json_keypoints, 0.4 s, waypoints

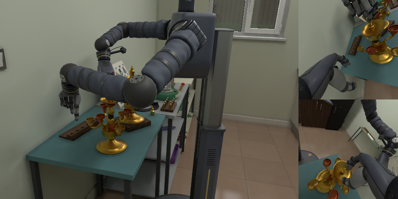R 387 7 306, -2 1 -100, -29 96 2, 31, tips 16 24 125, 24 71 126, 6 69 125, -10 42 58, -22 40 53. L 507 193 251, 0 0 -100, -38 93 0, 58, tips 15 -10 125, 23 -83 126, 6 -83 125, -10 -40 66, -22 -39 59. Base. Camera 223 1152 656, -2 -94 -33, -100 1 3
{"right": {"points": [389.4, 5.2, 426.0, 394.6, -18.0, 305.6, 379.5, 31.2, 306.5], "thumb": [16.2, 23.7, 124.5], "index": [23.8, 70.8, 125.9], "middle": [6.4, 69.4, 125.0], "ring": [-10.1, 41.6, 58.4], "little": [-21.7, 40.5, 52.9]}, "left": {"points": [507.6, 193.5, 371.3, 492.2, 229.7, 251.4, 521.9, 157.2, 251.2], "thumb": [15.0, -9.8, 124.7], "index": [23.4, -83.5, 125.7], "middle": [6.4, -82.9, 125.0], "ring": [-10.0, -40.0, 66.1], "little": [-21.7, -38.9, 59.3]}, "base": [0.0, 0.0, 0.000]}

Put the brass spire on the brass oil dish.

{"right": {"points": [385.0, -115.8, 432.1, 393.8, -141.0, 312.1, 376.0, -90.9, 312.1], "thumb": [15.8, 22.6, 124.5], "index": [23.8, 70.4, 125.9], "middle": [6.5, 70.2, 124.9], "ring": [-10.0, 40.2, 65.7], "little": [-21.3, 39.3, 58.7]}, "left": {"points": [507.2, 192.2, 371.9, 491.9, 228.7, 252.1, 521.8, 156.2, 251.8], "index": [23.4, -83.4, 125.8], "middle": [6.4, -82.8, 125.0], "ring": [-10.0, -40.0, 66.2], "little": [-21.5, -38.9, 59.4]}}
